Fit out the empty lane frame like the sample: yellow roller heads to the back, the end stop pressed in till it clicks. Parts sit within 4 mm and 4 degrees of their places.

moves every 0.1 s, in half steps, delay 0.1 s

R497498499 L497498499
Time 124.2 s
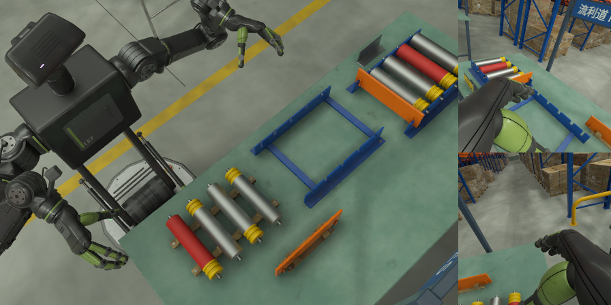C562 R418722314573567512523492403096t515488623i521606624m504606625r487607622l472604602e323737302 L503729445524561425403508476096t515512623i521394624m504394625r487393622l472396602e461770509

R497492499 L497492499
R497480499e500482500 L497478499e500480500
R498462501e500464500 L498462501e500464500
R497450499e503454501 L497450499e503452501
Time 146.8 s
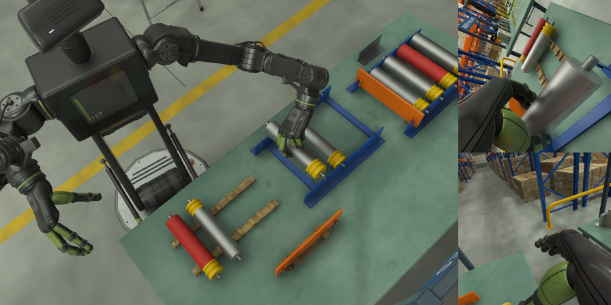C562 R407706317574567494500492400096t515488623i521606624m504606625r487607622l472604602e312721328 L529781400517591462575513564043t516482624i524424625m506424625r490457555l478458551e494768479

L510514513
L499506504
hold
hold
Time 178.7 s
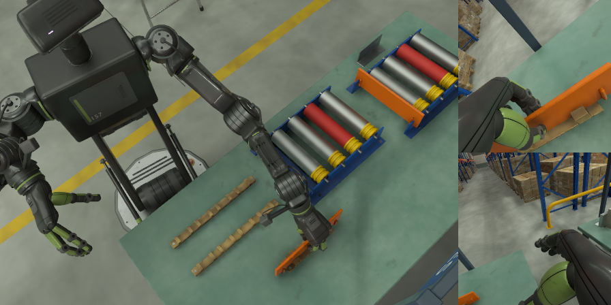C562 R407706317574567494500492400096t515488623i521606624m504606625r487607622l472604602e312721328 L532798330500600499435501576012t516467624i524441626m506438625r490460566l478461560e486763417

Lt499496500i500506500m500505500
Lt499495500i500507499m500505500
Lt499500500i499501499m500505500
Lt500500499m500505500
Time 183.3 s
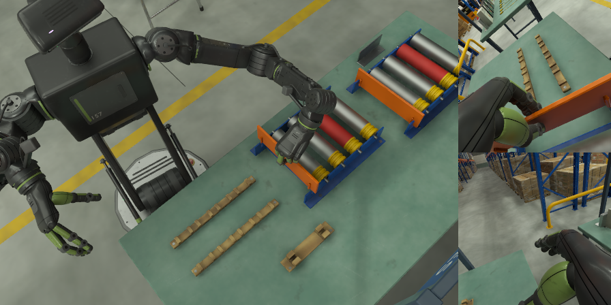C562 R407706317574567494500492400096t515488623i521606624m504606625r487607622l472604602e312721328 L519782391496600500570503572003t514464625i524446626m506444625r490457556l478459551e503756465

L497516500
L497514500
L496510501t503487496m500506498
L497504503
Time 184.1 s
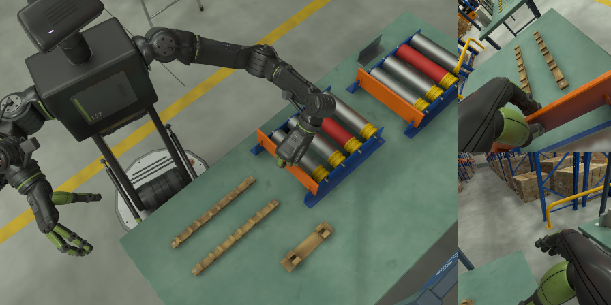C562 R407706317574567494500492400096t515488623i521606624m504606625r487607622l472604602e312721328 L519786391496600500570503572003t515464625i524446626m506445625r490457556l478459551e502758466

L497502500499500499500t505470487i496516493m499514492r500501502l501500501
L497510500497500497500t508456475i493524488m498521487
L497514500497500497500t508452469i492526486m498523485r500500501
L497512500t508452469r500499499l500500499
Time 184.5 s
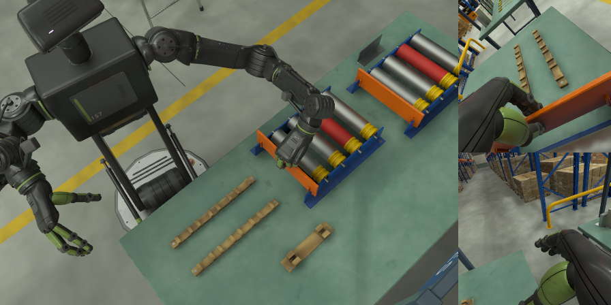C562 R407706317574567494500492400096t515488623i521606624m504606625r487607622l472604602e312721328 L519788391497600499570503572002t515463625i526447626m506446625r490458557l479459552e502759466

L496512501m498523485
L496514501i492526485
L497514500
L500522500500500500500
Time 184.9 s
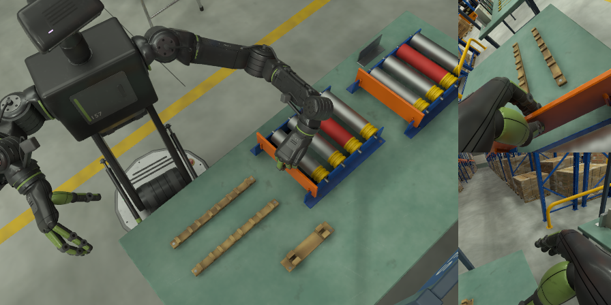C562 R407706317574567494500492400096t515488623i521606624m504606625r487607622l472604602e312721328 L519791391498600498570503572001t514462624i524447626m506445625r490457556l478459551e501760467

L500526500
L499530501
L499530501
hold
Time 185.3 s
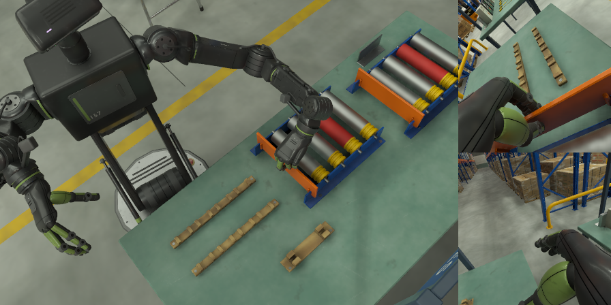C562 R406706317574567494500492400096t515488623i521606624m504606625r487607622l472604602e312721328 L519791391498600497569503572001t514462624i524447626m506446625r490457556l478459551e501760467

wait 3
L500516500
L500502500
L500496500
L499492501
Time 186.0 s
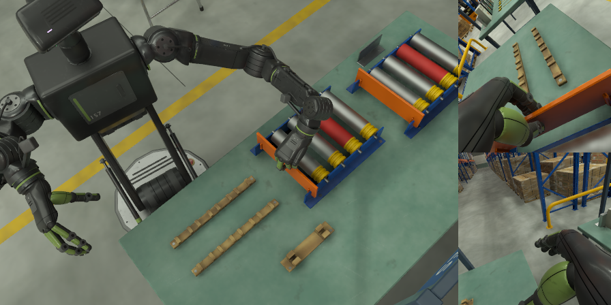C562 R407706317574567494500492400096t515488623i521606624m504606625r487607622l472604602e312721328 L519791391498600498570503572001t514462624i524447626m506445625r490457556l478459551e501760467

L497490500
hold
hold
hold
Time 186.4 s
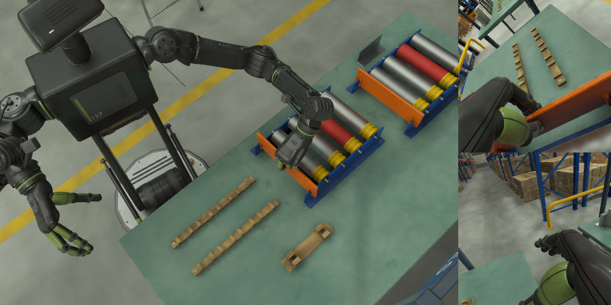C562 R407706317574567494500492400096t515488623i521606624m504606625r487607622l472604602e312721328 L519791391497600499570503572001t515462624i525447626m506445625r490457556l478459551e501760467

hold
L497494500t503473488i496513494m499512494
Lt500499500i500501500m500501500
L497486500t500502500i500498500m500498500
L499472499t500504500i500496500m501496500
L499450501t500508499i500488499m500490499r500501502l500501501
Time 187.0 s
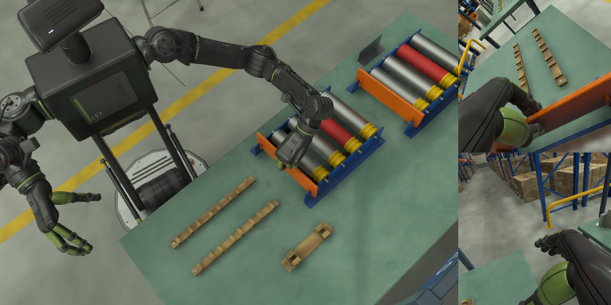C562 R407706317574567494500492400096t515488623i521606624m504606625r487607622l472604602e312721328 L519789391498600498570503572006t514466625i525445626m506444625r490457556l478459551e501760467

L496432504t501500500i500496500m500498500r500502504l501502502
L491410503494500494500t501509500i500488500m500489500r500501504l501502505
L482398501487500490500t501505500i499494500m500494500
L458404500479500484500t500517499i499483499m500482500r500500502
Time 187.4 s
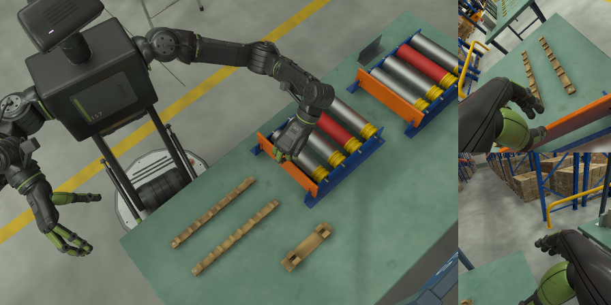C562 R407706317574567494500492400096t515488623i521606624m504606625r487607622l472604602e312721328 L518773390500600495570503572022t515472625i525435626m506434625r490459560l479461554e504755466

L434420495473500481500t500503500i499497500m500496500r500500502l500500502
L410450491470500479500t500512500i500488500m501488500r500500502
L397476486472500480500t500520500i500481500m500480500r500500502l500500502
L403494486478500483500t500526500i500474500m500474500r500500502
